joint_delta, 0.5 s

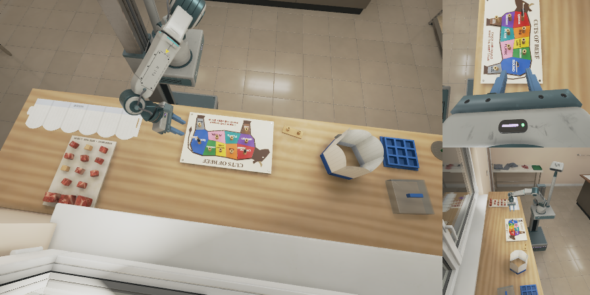R joints 44 40 -64 102 -112 -88 -132, 201 -486 1046, 58 4 -81, 7 -100 0, 40. Torso joints 518. Base. Camera 411 -833 1827, -4 34 -94, 99 13 0

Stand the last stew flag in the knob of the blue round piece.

done
